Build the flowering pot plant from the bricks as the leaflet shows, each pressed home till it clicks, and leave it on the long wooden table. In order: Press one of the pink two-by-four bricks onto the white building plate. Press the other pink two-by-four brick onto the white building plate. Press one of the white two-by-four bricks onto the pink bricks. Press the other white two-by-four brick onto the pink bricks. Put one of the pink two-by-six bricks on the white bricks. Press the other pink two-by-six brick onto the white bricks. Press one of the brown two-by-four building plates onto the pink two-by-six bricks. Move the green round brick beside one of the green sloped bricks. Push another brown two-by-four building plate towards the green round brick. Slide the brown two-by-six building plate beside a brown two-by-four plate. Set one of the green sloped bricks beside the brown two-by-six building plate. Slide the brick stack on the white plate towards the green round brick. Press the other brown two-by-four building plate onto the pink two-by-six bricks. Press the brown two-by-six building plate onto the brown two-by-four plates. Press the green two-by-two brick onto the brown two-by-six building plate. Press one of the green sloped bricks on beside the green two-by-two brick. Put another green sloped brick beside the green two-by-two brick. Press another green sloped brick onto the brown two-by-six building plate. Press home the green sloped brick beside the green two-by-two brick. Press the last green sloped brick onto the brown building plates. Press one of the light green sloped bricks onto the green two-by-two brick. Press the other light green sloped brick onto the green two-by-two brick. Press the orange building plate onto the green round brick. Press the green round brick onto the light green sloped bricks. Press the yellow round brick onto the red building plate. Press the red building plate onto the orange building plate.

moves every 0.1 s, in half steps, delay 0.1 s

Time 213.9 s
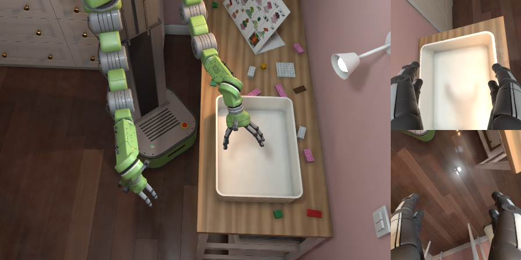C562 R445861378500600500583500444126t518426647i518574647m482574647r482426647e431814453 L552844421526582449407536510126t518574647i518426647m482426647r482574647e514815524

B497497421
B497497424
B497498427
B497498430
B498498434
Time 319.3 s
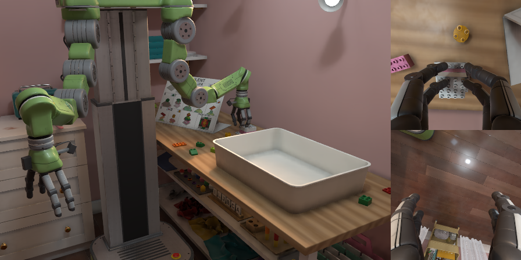C518 R402617465500600500576500435126t518426647i518574647m482574647r482426647e397570541 L556641712500600500449500586028t519522647i518478647m482478646r482522646e496593666

L499530502
L499534502
L499538502m500500502r500499501
L499538502m500500503
Lr500498502
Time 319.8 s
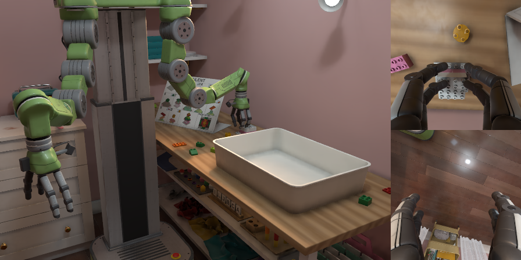C518 R401617465501600500576500435126t518426647i518574647m482574647r482426647e397570541 L556642712502600502449500586028t519522647i518478647m482478644r482523645e496594665

L499526502m500500504
L500516500
L500506500m500500504r500498502
L499496502
L499490502
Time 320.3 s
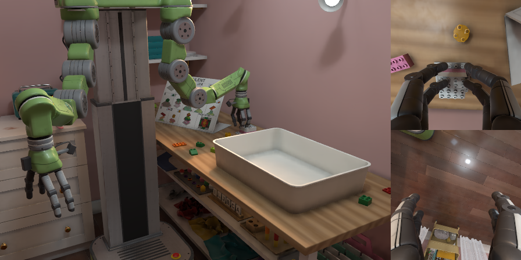C518 R402617465500600500576500435126t518426647i518574647m482574647r482426647e398570541 L556641712501600501449500586028t519522647i518478647m482479647r482523647e496593665

L499486502
L498488499m500500499r500500499
L497494501m500500498r500501499
L499498502m500500498
hold
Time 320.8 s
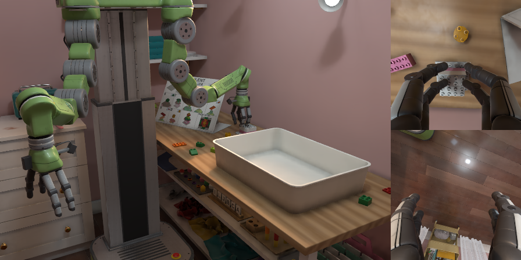C518 R402617465500600500576500435126t518426647i518574647m482574647r482426647e397570541 L556639712500600500449500586028t519522647i518478647m482478648r482521647e497592666

hold
hold
hold
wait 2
L497476483498496499500t500505500i500495500m500495500r500506500
L493456462497492501500t500509500i500491500m500491500r500510500
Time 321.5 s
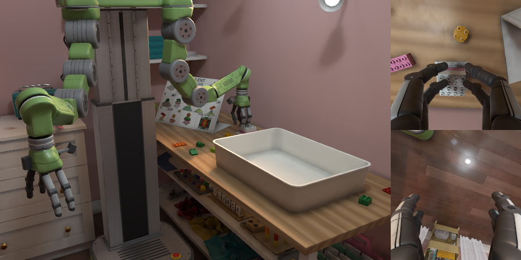C518 R402617465500600500576500435126t518426647i518574647m482574647r482426647e397570541 L556639712500600500449500586028t519522647i518478647m482478647r482522647e497592666

L489466429497480503500
L485488403494470504500t500505500
Re500502500 L482504391492462503500e455498459
L484510391491458505500i500499500m500499500e453498463
L484516391491458505500e456502471
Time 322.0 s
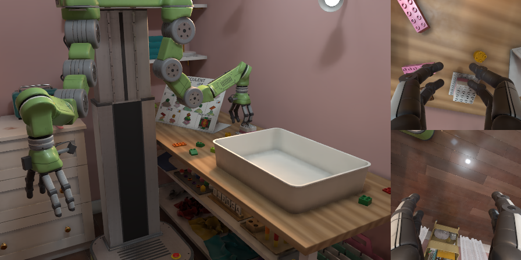C518 R402617465500600500576500435126t518426647i518574647m482574647r482426647e397570541 L553633689498600496429501571046t519531647i518469647m482469647r482532647e487591656

L483520393491458505500e458506476
L484526396492460507500
L484530400493466506500
L489534424494476504500
L492534450495486502500
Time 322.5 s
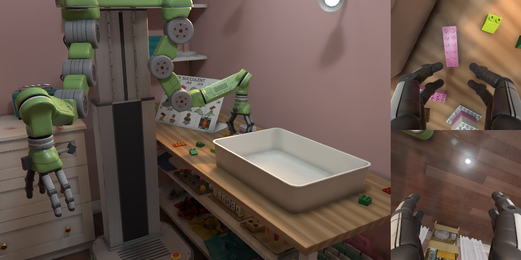C518 R402617465500600500576500435126t518426647i518574647m482574647r482426647e397570541 L549638663496600491410500544047t519531647i518469647m482469647r482532647e479594652

L496522476
hold
hold
hold
L500518500499498502500
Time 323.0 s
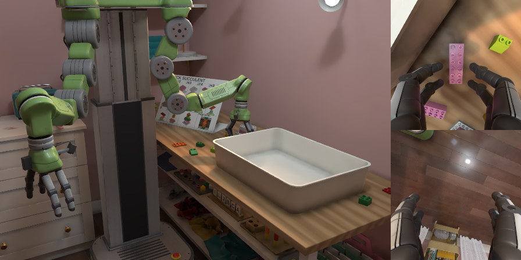C518 R402617465500600500576500435126t518426647i518574647m482574647r482426647e397570541 L548643656496599489408500539047t519531647i518469647m482469647r482532647e476596652

L500534500t500497500i500503500m500503500r500497500
L499536502t500495500i500505500m500505500r500495500
L499530502t500495500i500505500m500505500r500495500
L499520502t500495500i500505500m500505500r500495500
L499510502t500495500i500505500m500505500r500495500
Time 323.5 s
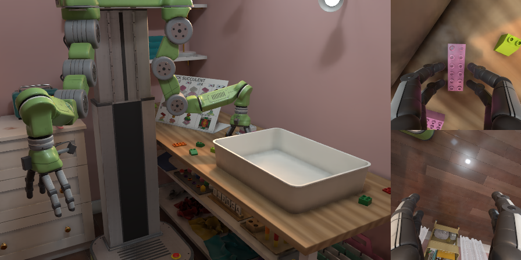C518 R402617465500600500576500435126t518426647i518574647m482574647r482426647e397570541 L548650656494599489407499538038t519527647i518473647m482473647r482528647e476598652

L498504504t500495500i500505500m500505500r500495500
Lt500495500i500505500m500505500r500495500
L499500502t500499500i500501500m500505500r500495500
Lt500494498i500508498m500508498r500492498
Lt500484494i500523491m500522491r500478491
Lt500475488i500535482m500535482r500466482
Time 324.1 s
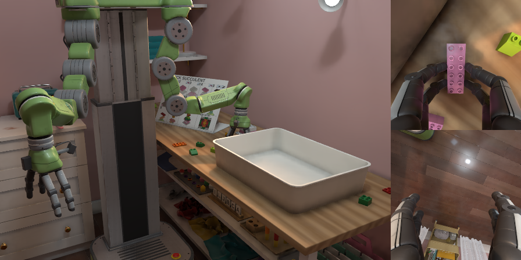C518 R402617465500600500576500435126t518426647i518574647m482574647r482426647e397570541 L548651656495599489408500538028t519521647i518478647m482478647r482522647e475598652

L499494502t500473487i500538480m500538480r500463480
L501486503m500537480
L501478503
L500470500
L500464500
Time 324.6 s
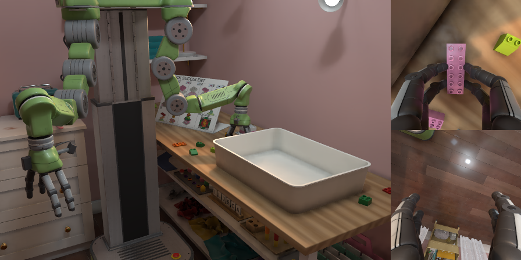C518 R402617465500600500576500435126t518426647i518574647m482574647r482426647e397570541 L548648656495599489407500538025t519520646i518479646m482479646r482520646e476598652

L499464502498500499500
L501476503
hold
L499500502
hold
L499498506
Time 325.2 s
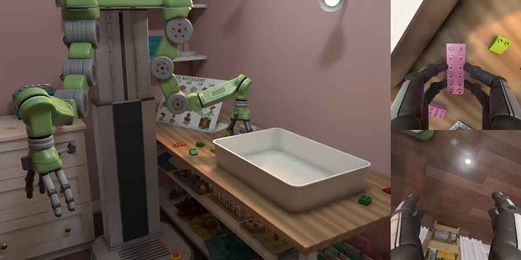C518 R402617465500600500576500435126t518426647i518574647m482574647r482426647e397570541 L548642656495599488407500538025t519520646i518479646m482479646r482520646e476596652

L508492530500506500500
L517486558500514500500
L523482583500522500500
L526478596502528501500
L528476601502530501500
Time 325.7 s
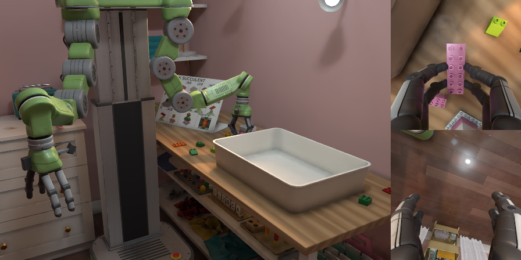C518 R402617465500600500576500435126t518426647i518574647m482574647r482426647e397570541 L551640667494599488411501547025t519520646i518479646m482479646r482520646e482594654

Re501502498 L529476599502532501500e556460532
Re501504498 L527476598503536499500e554458536
L527476598501536498500
L527478600500534500500
L529480599502532501500
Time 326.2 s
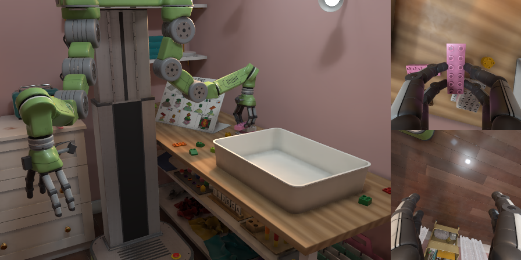C518 R402617465500600500576500435126t518426647i518574647m482574647r482426647e397571540 L558634693491599490430501571025t519520646i518479646m482479646r482520646e498585663

L528486597503530499500
L526492591501526498500
L519504573500516500500
L512512550503508499500
L506510525503504499500
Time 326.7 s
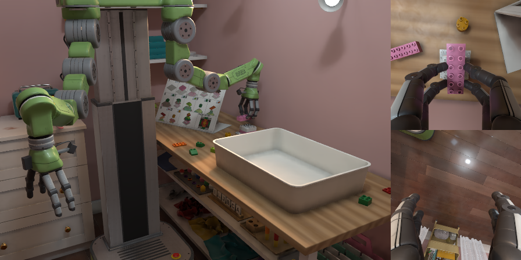C518 R403617465500600500576500435126t518426647i518574647m482574647r482426647e397571540 L565631717488599492449501586025t519520646i518479646m482479646r482520646e512577677

L501504507
hold
hold
hold
hold
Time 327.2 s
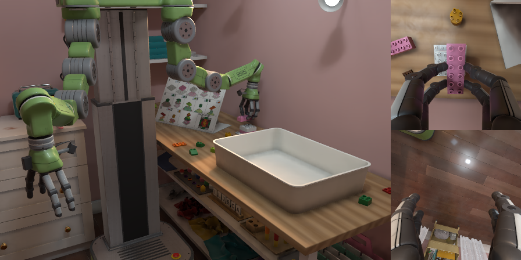C518 R403617465500600500576500435126t518426647i518574647m482574647r482426647e397571540 L566633720488599493450500587025t519520646i518479646m482479646r482520646e513578678

L498512499501500498500
L498524499
L500526500
L499518502
L497512501
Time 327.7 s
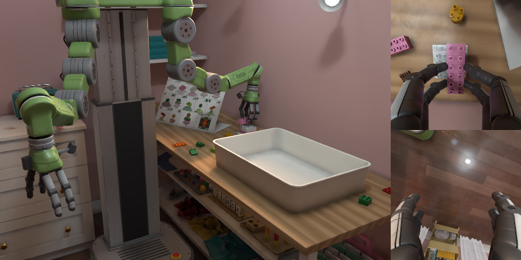C518 R403617465500600500576500435126t518426647i518574647m482574647r482426647e397571540 L566637720489599493450500587025t519520646i518479646m482479646r482520646e512580678

L497506501
L499502502
hold
L499500502498500499500
hold
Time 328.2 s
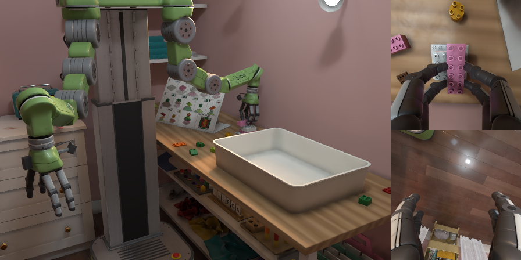C518 R403617465500600500576500435126t518426647i518574647m482574647r482426647e397571540 L566639720489599493450500587025t519520646i518479646m482479646r482520646e512580678

hold
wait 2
L498500499
L498502499
L497504501
L497506501
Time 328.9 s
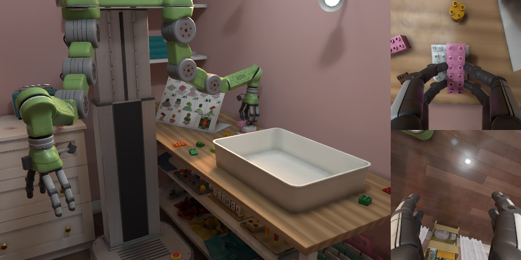C518 R403617465500600500576500435126t518426647i518574647m482574647r482426647e397571540 L566639720489599493451501587025t519520646i518479646m482479646r482520646e512581678

L499508502
L499512502
L497518501
L497524501
L497532501r500465482
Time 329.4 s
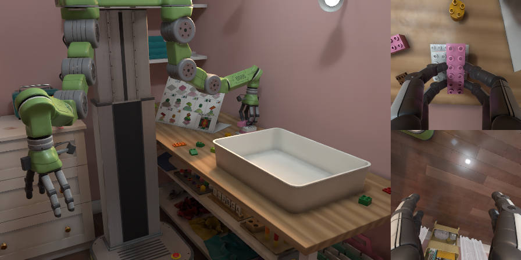C518 R402617465500600500576500435126t518426647i518574647m482574647r482426647e397571540 L566640720490599493450501587025t519519646i518479646m482479646r482520646e513581678

L497536501
L497534501
hold
L497526501
L497518501
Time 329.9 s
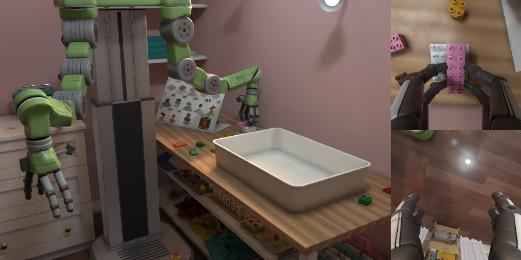C518 R402617465501600500576500435126t518426647i518574647m482574647r482426647e397571541 L566641720490599493450501587025t519520646i518479645m482480645r482520646e513581678

L497510501
L497502501
L497500501
hold
hold
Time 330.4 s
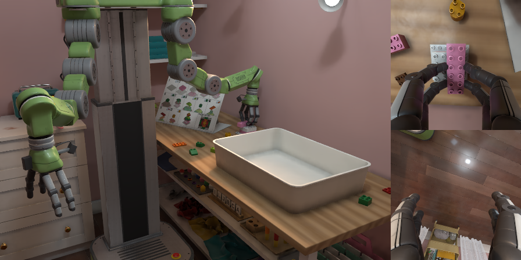C518 R403617465500600500576500435126t518426647i518574647m482574647r482426647e397571540 L566641720489599492450501587025t519520646i518479646m482480645r482520646e512581678

hold
Lt500486495i500520493m500520493r500480493
Lt500499500i500501500m500501500r500499500
Lt500501500i500499500m500499500r500501500
Lt500501500i500499500m500499500r500501500
Lt500501499i500499499m500498500r500501499
Lt500502499i500498499m500497500r500502499
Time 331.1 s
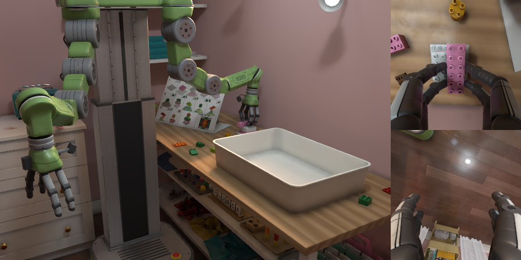C518 R402617465500600500576500435126t518426647i518574647m482574647r482426647e397571540 L566641720489599493450501587031t519523646i518476646m482478645r482523646e512581678

Lt500505500i500495500m500494501r500505500
Lt500505501m500492502
Li500497501m500491502
Lm500491502
Lm500491502
hold
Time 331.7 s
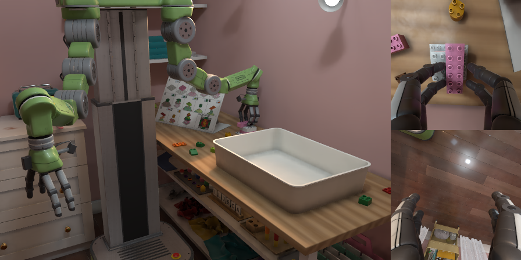C518 R402617465500600500576500435126t518426647i518574647m482574647r482426647e397571540 L566640720490599493450501587040t519528647i518472646m482474646r482528646e512581678

L498502499m500493502
Lm500493502
L498494499
L498482499
L502468496502500501500t500506500i500495500m500493500r500506501
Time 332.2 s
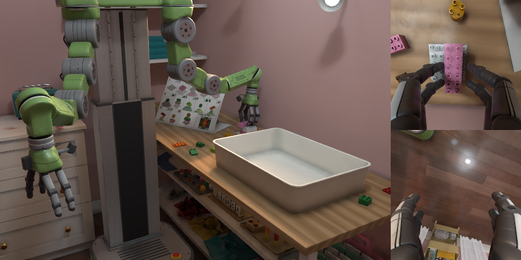C518 R402617465500600500576500435126t518426647i518574647m482574647r482426647e397571540 L566640720489599492450501587041t519528647i518471647m482468647r482528646e512581678

L506458487502498501500t500512500i500489500m500493499r500512500
L508464473501496498500t500516500i500484500m500489499r500516500
L513476458501492498500t500517500i500482500m500487499r500518500
L515490448503488499500t500517500i500482500m500484499r500518500
L519496445503486497500t500517500i500482500m500483500r500519500
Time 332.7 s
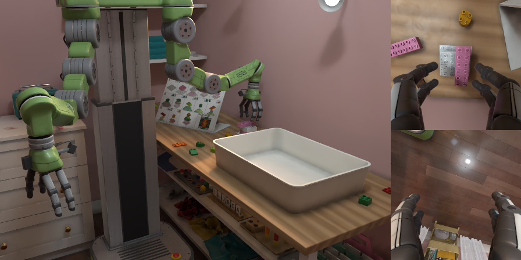C518 R402617465500600500576500435126t518426647i518574647m482574647r482426647e397571540 L568632714490599494448500585072t519545647i518456647m482455647r482543647e512579675

L519502445504486495500t500513500i500486500m500486500r500514500
L518504447503486495500
L517506448503486495500
L516508446502484496500t500502500
L518508447502484496500t500501500
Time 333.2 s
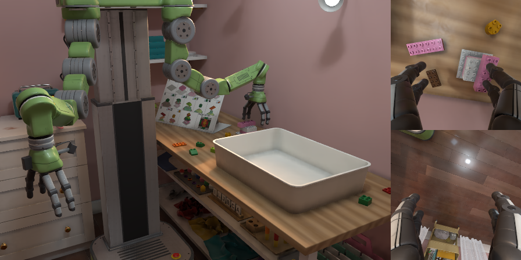C518 R403617465500600500576500435126t518426647i518574647m482574647r482426647e397571540 L573632699495600497437499578109t519563647i518437647m482437647r482563647e509584668

L517512448503486495500
L516518450503488495500
L515522452502488496500
L513524462502490496500
L508524473502492496500
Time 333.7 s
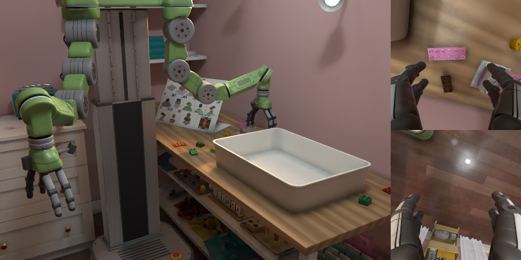C518 R402617465500600500576500435126t518426647i518574647m482574647r482426647e397571540 L578636685498600499427499568111t519564647i518437647m482437647r482563647e508588662

L505524485
L502524492499498497500
L499518497
L498508499
hold
